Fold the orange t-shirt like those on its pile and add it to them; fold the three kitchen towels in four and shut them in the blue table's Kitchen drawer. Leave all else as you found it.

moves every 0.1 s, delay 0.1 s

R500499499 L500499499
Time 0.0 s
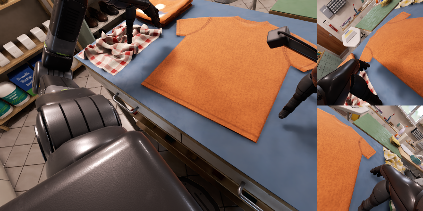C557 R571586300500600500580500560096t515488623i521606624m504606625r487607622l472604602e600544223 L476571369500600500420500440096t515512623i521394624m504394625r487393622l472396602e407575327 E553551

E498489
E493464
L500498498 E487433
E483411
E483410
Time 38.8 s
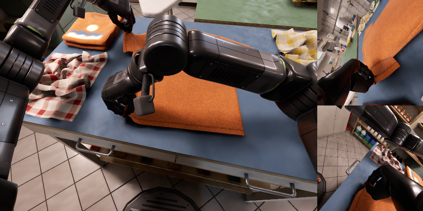C556 R474587303500600500401500515001t516542622i520557624m504559624r488555621l472557609e573561294 L465581394501594534400503497000t517453621i521441626m504449624r488451622l473449609e417556310 E509546

R504494498501500503500t500504499 L511481497503500501500
R504494498501500504500 L512482497
R504494499 L512483497502499501500
R504494499500500503500i500496499r500499500l500499500 L513484497502499502500
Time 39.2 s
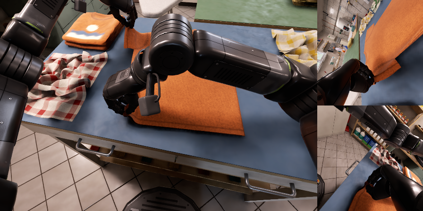C556 R475585302496600501401496515001t515542622i520557624m504559625r488555621l472557609e575562294 L469575394501593537400502497000t517453621i521441626m504449624r488451622l473449609e419553310 E509546

R505495498500500503500m500499499 L514486496503499502500
R505496498500500504500 L514487496e504492501
R505496498501500503500 L515488497503500501500
R505496498501500503500m500499500 L515489497503500501500
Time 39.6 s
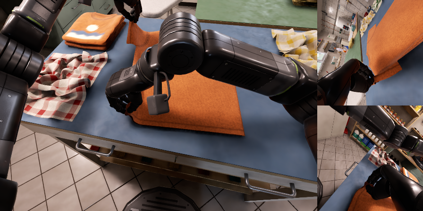C556 R477584302492600501401492515000t515542622i521557625m504558624r488554621l472556609e578563292 L474570393498592539400500496000t517453621i521441626m504449624r488451622l473449609e420550311 E509546

R506496498501500503500 L517491496503499502500
R507497498500500504500 L518492496503498502500
R507497498500500504500 L520493496504498502500
R507497498501500504500 L521493495504499503500
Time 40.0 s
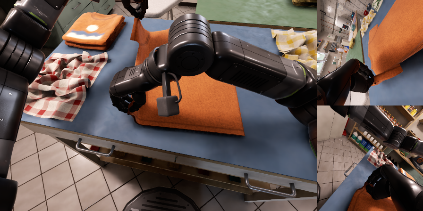C556 R479583302487599502402487515000t515542622i521557625m504558624r488554621l472556609e582565291 L480567392495590543400498494000t517453621i521441626m504449624r488451622l473449609e422549311 E509546

R508497498501500504500 L521493495504499503500
R508497498501500504500 L522493495503499503500
R509498498500500504500 L523495495503498503500
R508498498500500504500 L524495495504498503500
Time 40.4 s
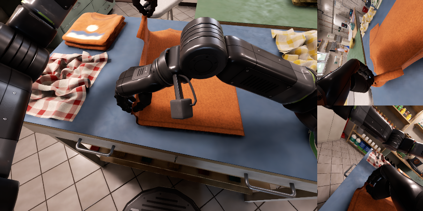C556 R481582302482598503403482515000t515542622i521557625m504558624r488554621l472556609e586567289 L488565391491588547400494492000t517453621i521441626m504449624r488451622l473449609e426548312 E509546

R508499497501500505500 L523497495504498503500
R508498497501500504500 L522497495504499502500
R509499497501500504500 L521500495503499502500
R508500498500500504500 L522502495503498503500e513496502
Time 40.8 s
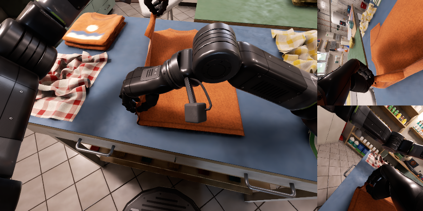C556 R484581301477597504404476514000t515542622i521557625m504558624r488554621l472556609e590570286 L496564390487585551401491489000t517453621i521441626m504449624r488451622l473449609e430547313 E509546

R508502498500500504500 L522504495503498503500
R508502498501500504500 L523506495503498503500
R508502498501500504500 L522509495503498503500
R508502498501500504500 L522511495503498503500
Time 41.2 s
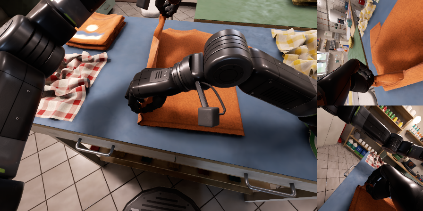C556 R487582301471596504405471514000t515542622i521557625m504558624r488554621l472556609e594574282 L504566388482582554402488486000t517453621i521441626m504449624r488451622l473449609e435546314 E509546

R508503497500500504500 L522512496503498502500
R508504498501500504500e512506489 L521513496502498502500
R507504498501500504500 L519513496502498503500
R507503498501500504500 L518512496503499503500
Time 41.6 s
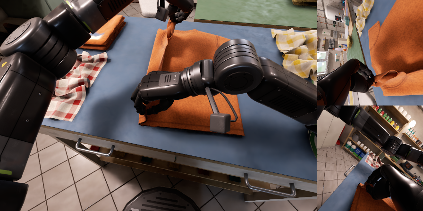C556 R490584300466594505407466514000t515542622i521557625m504558624r488554621l472556609e599576278 L513571387478580556403485483000t517453621i521441626m504449624r488451622l473449609e441548314 E509546

R506503498500500504500 L516512496502499502500
R506503499500500503500 L515511496502499501500
R505503498500500503500 L513511497
R505504498501500503500 L513512497501499501500
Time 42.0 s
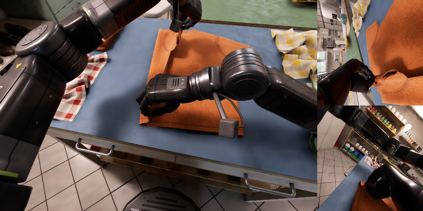C556 R492585300461592506409461514000t515542622i521557625m504558624r488554621l472556609e602579275 L519576386475578558403483481000t517453621i521441626m504449624r488451622l473449609e445550314 E509546

R505504498501500503500 L512513497501499501500
R504504498501500503500 L513513496502499501500
R505506498499500503500 L513514497
R507507498499500504500 L514514498501499502500
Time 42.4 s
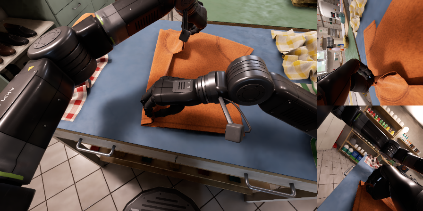C556 R495587300458591508410458513000t515542622i521557625m504558624r488554621l472556609e606581272 L524582386473577559404482480000t517453621i521441626m504449624r488451622l473449609e451553314 E509546

R510509497499500504500 L515515498501499502500
R506499498500500501500 L505498498500500501500 B500500500
hold
hold
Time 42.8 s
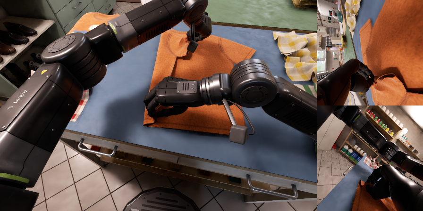C556 R496586301457590509411456512000t515542622i521557625m504558624r488554621l472556609e609582270 L527585385472576558404481479000t517453621i521441626m504449624r488451622l473449609e455553314 E509546

hold
hold
R504500500500500500500
Re498495504
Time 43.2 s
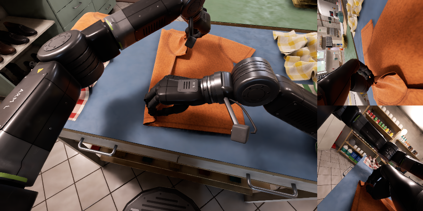C556 R496586301457590509411456512000t515542622i521557625m504558624r488554621l472556609e609582270 L527584386472576558404481479000t517453621i521441626m504449624r488451622l473449609e455553314 E509546

Re500491505
Re502488504
hold
hold
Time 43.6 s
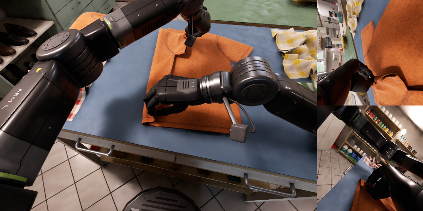C556 R494586301456590509411456512000t515542622i521557625m504558624r488554621l472556609e605578271 L525583385472576558404480479000t517453621i521441626m504449624r488451622l473449609e449553313 E509546

L497499498
R499499499
hold
hold
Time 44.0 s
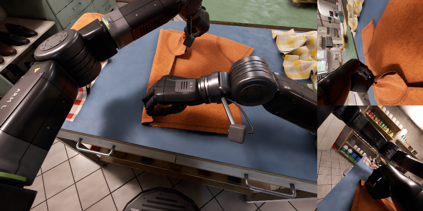C556 R494586301457590509411456512000t515542622i521557625m504558624r488554621l472556609e606578272 L525583385472576558404481479000t517453621i521441626m504449624r488451622l473449609e450553314 E509546

hold
hold
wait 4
Re503493501
Re507480502
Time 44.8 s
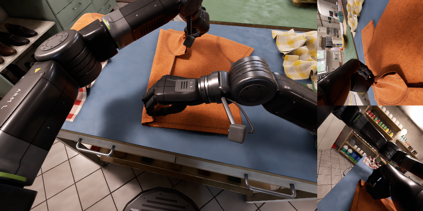C556 R494586301457590509411456512000t515542622i521557625m504558624r488554621l472556609e606577272 L525584385472576558404481479000t517453621i521441626m504449624r488451622l473449609e450553314 E509546

R499499499e510469503
Re510465503
Re508465503
Re506465502
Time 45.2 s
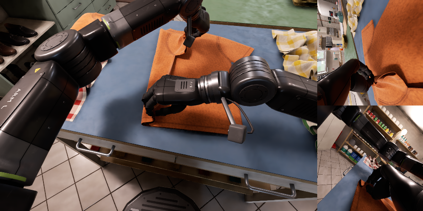C556 R494585301457590509411456512000t515542622i521557625m504558624r488554621l472556609e610564273 L525583385472576558404481479000t517453621i521441626m504449624r488451622l473449609e450553314 E509546

Re504466501
Re502466501
Re501473501
hold
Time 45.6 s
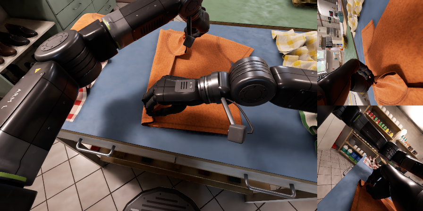C556 R494586301457590509411456512000t515542622i521557625m504558624r488554621l472556609e611551273 L525584385472576558404481479000t517453621i521441626m504449624r488451622l473449609e450553314 E509546

hold
hold
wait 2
R500501498 L501501499
R502502498 L504503499
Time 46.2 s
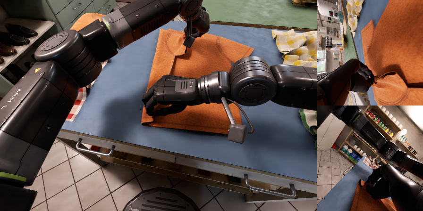C556 R494586301457590509411456512000t515542622i521557625m504558624r488554621l472556609e611550273 L525584385472576558404481479000t517453621i521441626m504449624r488451622l473449609e450553314 E509546

R503503498499500500500 L506505498501500500500
R503503498 L506505498
R502503498 L505505498
R502503498499500500500 L505505498
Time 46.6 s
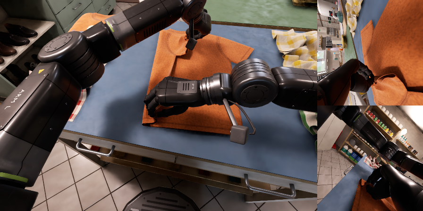C556 R496587300457590508411456513000t515542622i521557625m504558624r488554621l472556609e612552272 L527586385472576559404481479000t517453621i521441626m504449624r488451622l473449609e452554313 E509546

R502503498 L505505498
R502503498 L505505498501500500500
R502503498 L505505498501500501500
R502503498499500500500 L505504498
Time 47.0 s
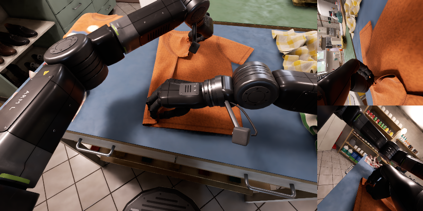C556 R497588300456590507411456513000t515542622i521557625m504558624r488554621l472556609e613553271 L530588385472575559404481479000t517453621i521441626m504449624r488451622l473449609e454555313 E509546

L503502498
L501501499
hold
hold
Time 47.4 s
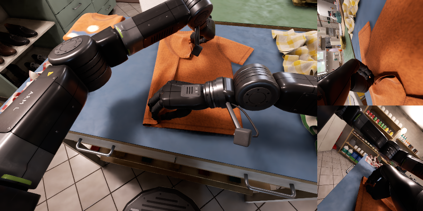C556 R497589300456590507411456513000t515542622i521557625m504558624r488554621l472556609e613554271 L531589385471575560404480479000t517453621i521441626m504449624r488451622l473449609e456556313 E509546

hold
hold
hold
R497499499 L498499499
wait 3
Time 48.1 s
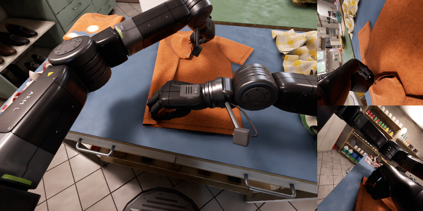C556 R497589300456590506411456513000t515542622i521557625m504558624r488554621l472556609e613554271 L531589385471575560404480479000t517453621i521441626m504449624r488451622l473449609e455556313 E509546

R499499499500500497500 L498498499500501498500t502477488
R499499499500500494500 L498498499499502496500t501485492i499518493m500502498r500498500l499498500
R498498500499500492500t500501500i500497499r500501500l500501500 L498498500498503495500t499500500i500508497m500496501r500493500l499494501
R498498500499500493500t500494501i500502500m500502500r500505500l500505500 L499498499498504495500t498510503i500503499m500494502r500493500l499494500
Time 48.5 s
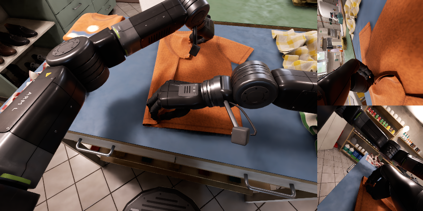C556 R497589300462592506409461514000t515542622i521557625m504558624r488554621l472556609e612551273 L531589385476577559403484481000t517453621i521441626m504449623r488448622l472446609e453557313 E509546

R500498499499500493500t500490502i500505501m500504501r500508500l500506500 L500498499498504495500t498516503i500497499m500489502r500493499l500492500
R501499498499500493500t500490502l500507500 L501498499499504495500t498513503i500500499m500493501r500496500l501495500
R500498498499500492500t500491502i500506501m500505501r500507500l500507500e493485506 L501498499499503495500t500511501i500493500m500492500r500492500l501492500
R500499499499500492500t500496500i500503500m500502500r500503500l500504500 L500498499498503495500t500503500i500498500m500498500r500496501l500496500
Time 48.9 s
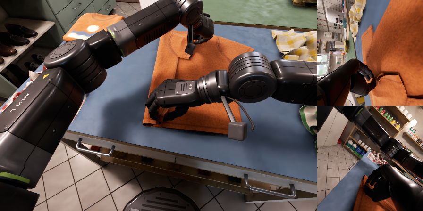C556 R498589299471596504406470514016t515532624i521562626m504562625r488563621l472564609e609546275 L532589385484579559401490486014t515468625i521440625m504439625r488441621l473438609e451558313 E509546

R501498499499500493500t500495500i500505500m500505500r500505500l500506500 L501498499498504495500t500505500i500494500m500495500r500493500l500493500
R501499499499500493500t500499500i500501500m500501500r500501500l500501500 L501499499498504495500t500501500i500498500m500499500r500497500l500497500
R502499498499500494500t500496500i500503500m500504500r500503500l500503500 L503499498499503496500t500503500i500496500m500497500r500496500l500496500
R503499498500500495500t500498500m500502500 L504499498500502497500
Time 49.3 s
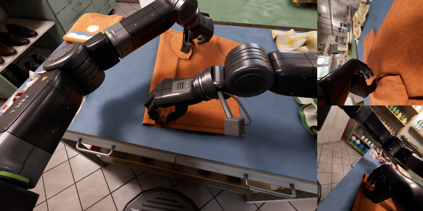C556 R499589299480598503403480515023t515528624i521566626m504566625r488566621l472568609e607542277 L533589384492582557400496491021t515472625i521435625m504435625r488435622l472432609e450560313 E509546

R505499498500500496500t500497500i500503500r500503500l500503500 L507499497500501498500t500502500m500498500r500498500l500498500
R505499498500500497500m500502500 L510499497500501498500t500502500i500498500m500498500r500498500l500498500
R507499498499500497500 L512499497499501498500
R508500498499500497500t500499500i500501500r500501500l500501500 L513499496500502497500
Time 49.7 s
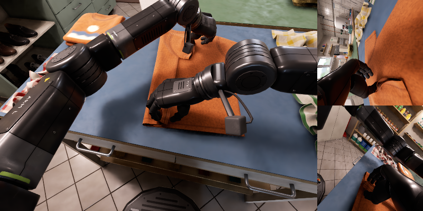C556 R501589299484599502402484515028t515525624i521569626m504569625r488569621l472571609e607540276 L537589384495582557400498493026t515474624i521432625m504432625r488432622l472430609e452560313 E509546

R508500498500500496500 L513499496500502497500m500499500r500499500
R508500498500500496500t500499500i500501500m500501500r500501500l500501500 L512499496t500501500i500499500r500499500l500499500
R509499498500500496500t500499500 L511499497500501498500
R510499497499500497500t500499500i500501500r500501500l500501500 L510499497500501498500t500501500i500499500m500499500r500499500l500499500
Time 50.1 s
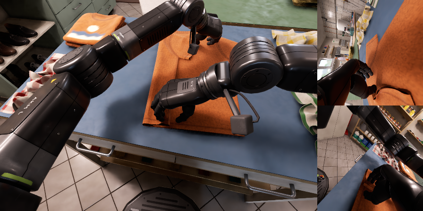C556 R505590298489599502402489515030t515524624i521570626m504570625r488570621l472572609e609539274 L542589383498582557400501495028t515475624i521431625m504432625r488431622l472429609e456561312 E509546

R509499497499500497500t500499500 L508499497500502498500
R509499498499500497500e503496496 L506498497500502498500t500501500i500499500m500499500r500499500l500499500
R509496498500501496500 L503496498499501497500
R509493497500502497500t500499500m500501500r500501500l501501500 L501493498498499496500t501502500i500499500m500499500r500499500l500499500
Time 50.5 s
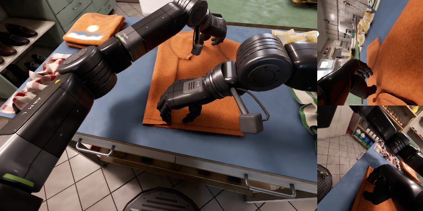C556 R509589298493600501401493515031t515524624i521570626m504570625r488571621l472572609e610537272 L545589382502583556400504497030t514475624i521430625m504431625r488430622l472428609e457561312 E509546

R509487497500503497500 L500487497498499496500l500499500
R511482497499504497500i500501500 L499483497499498496500i500499500m500499500r500499500l500499500
R511476498499503497500 L499478497499499496500t500501500
R511473497499503497500t500499500 L499476497498499496500i500499500m500499500r500499500l500499500e498488501
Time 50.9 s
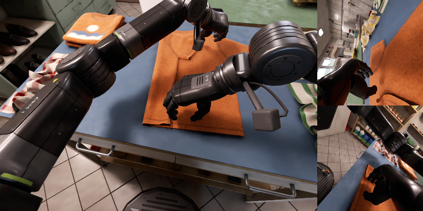C556 R514583297497600501402497520033t515523624i521571626m504571625r488572621l473573609e613534269 L545584381505584555401509495032t515477624i521429625m504430625r488429622l472427609e456560312 E509546

R511471498500503497500 L499473497498499496500
R510471498500503498500 L498474497498498497500
R506481498 L498483497499499498500
R502491499500501499500 L498492498
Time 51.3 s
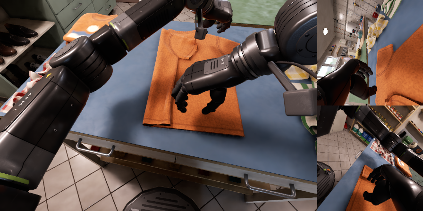C556 R518573297499600500403499523033t515522624i521571626m504571625r488572621l473573609e615530266 L545575380508585553401513493033t515477624i521429625m504429625r487428622l472427609e456556313 E509546

hold
hold
R499499499
R510498501m500501500l500501500e507500492 L493496497499500500500t500501500l500499500
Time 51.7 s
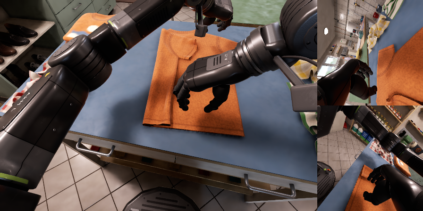C556 R518573296500600500403500524034t515522624i521571626m504571625r488572621l473573609e614529265 L545575380508585552401514493033t515477624i521429625m504429625r488428622l472427609e455556313 E509546

R530496507501500500500 L482493495498501501500
R547495512502501500500r500501500 L473490493497501501500i500499500m500499500r500499500
R553495515503501500500 L471490490496502501500
R550495516503501499500 L474491487495502501500
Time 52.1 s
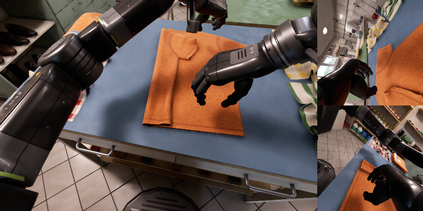C556 R533571301500600503403499524034t515522624i521571626m504572625r488572622l473574609e622534255 L537572378508587549401512494035t515478624i521428625m504428625r487428622l472426609e448555314 E509546

R546496518e514510478 L476491485495502502500
R540496521502500499500t500499500i500501500l500501500e508506486 L478493483495502502500
R534497523502500499500e504504493 L481494481496502502500
R529498527503501499500e501503499 L484496477495502501500
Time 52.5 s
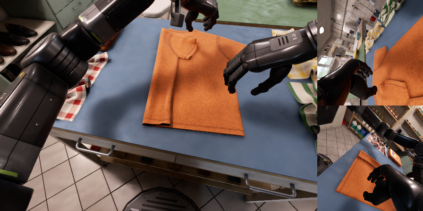C556 R550570309500600506403499525035t515522624i521572626m504572625r488573622l473575609e627537248 L529570371507590544401510496035t515478624i521428625m504428625r487427622l472426609e439555314 E509546

R524499530503501499500 L487497473494502502500
R521500532504501499500 L489498469493502502500t500501500m500499500l500499500
R520499534504501499500 L491499465493502502500
R521499535504501499500 L493499462494502502500e485500498
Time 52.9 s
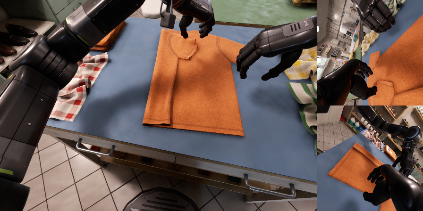C556 R560571322501599510403498526035t514522624i521572626m504572625r488573622l473575609e626538251 L525569360506593536400507498036t515479624i521428625m504427625r487427622l472425609e433556314 E509546

R521500536504501499500 L495499458494503502500
R519500535504501499500 L496498456493503502500i500499500r500499500
R519500535504501499500e490498517 L498498456493503501500
R518500533504501499500 L500498457493502501500
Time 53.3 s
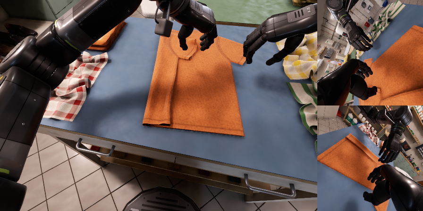C556 R568571336502599514404498527035t514522624i521572626m504572625r488573622l473575609e623539257 L523569343505596528400505501037t515479624i521427625m504427625r487427622l472425609e429556313 E509546

R517499533504501499500 L501499458493502502500
R515501530504501499500 L503499460493502502500t500501500l500499500
R513500528504501499500 L505499464493503502500
R512501526504501499500 L507499466494503502500
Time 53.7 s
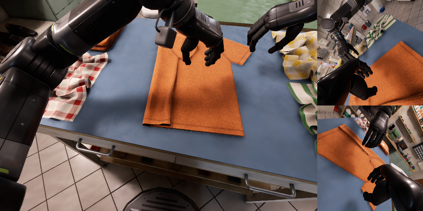C556 R575572348503598519404497528035t514522624i521572626m504572625r488573622l473575609e619539263 L525570328503598520400503504037t515479624i521427625m504427625r487426622l472424609e430556313 E509546

R510501525 L510500468495503502500
R508503525503501499500 L514502468496502502500
R505505525503501499500 L517505467496502502500
R504506525503501499500e485501517 L520507466496503503500e521498502
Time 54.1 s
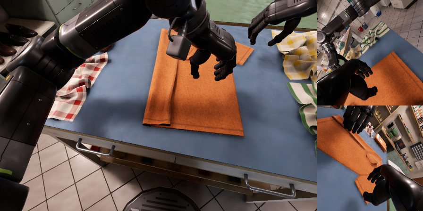C556 R578573359504597523404497529035t514522624i521572626m504572625r488573622l473575609e614541270 L530571315501599514400500507038t515480624i521427625m504427625r487426622l472424609e435556314 E509546

R503506525503501499500e483501518 L522509466496503503500e524498502
R502507524503501499500e482502518 L523510467496502502500
R500508523503501500500e482505516 L523511469496502502500
R499509520503501500500 L522512472496503502500
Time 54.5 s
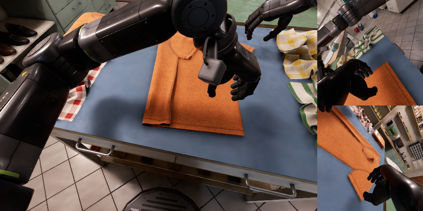C556 R580576369504597526405496530035t514522624i521572626m504572625r488573622l473575609e607541276 L539575302498600508401497510038t515480624i521427625m504427625r487426622l472424609e445555314 E509546

R499510518503501499500 L520513475495503502500
R499509514503501499500 L517513480495502502500
R499509511503501499500 L514513484496502502500
R499509507503501499500 L510512489497502502500
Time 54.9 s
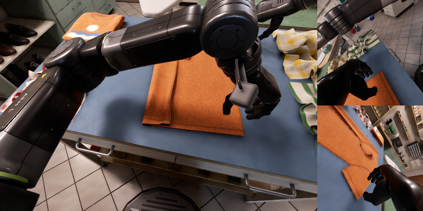C556 R580580375505596529405496531035t514522624i521572626m504572625r488573622l473575609e602543280 L546580294494600502401494514038t515480624i521427625m504427625r487426622l472424609e454558313 E509546

R499509504 L507512493
R499509502 L504511495
R499510501 L503511496
R499510501 L502512497
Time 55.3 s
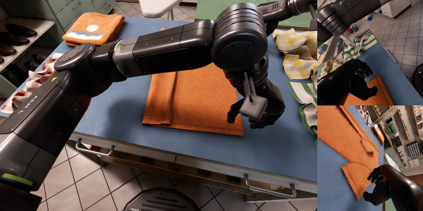C556 R580585377506595530405496531035t514522624i521572626m504572625r488573622l473575609e602546281 L548585292493600501401493515038t515480624i521427625m504427625r487426622l472424609e456560312 E509546

R499510500 L502513498
R499508500 L501510498
R499504499
L499501499
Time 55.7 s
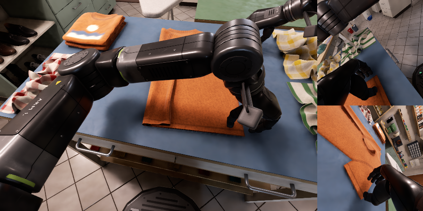C556 R580588377506595531405496531035t514522624i521572626m504572625r488573622l473575609e601548281 L549589291493600501401493515038t515480624i521427625m504427625r487426622l472424609e456563312 E509546

hold
hold
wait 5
R500501499 L499502499
R501505499 L499505500
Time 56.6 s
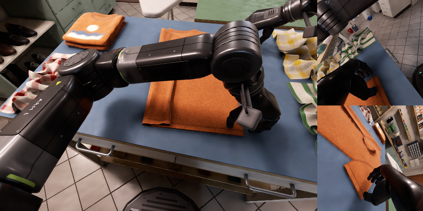C556 R580588377506595531405496531035t514522624i521572626m504572625r488573622l473575609e601548281 L549590291493600501401493515038t515480624i521427625m504427625r487426622l472424609e456563312 E509546

R501507499 L499507500
R501506499 L500506501
R501504499 L500504500
L499504500m500499500
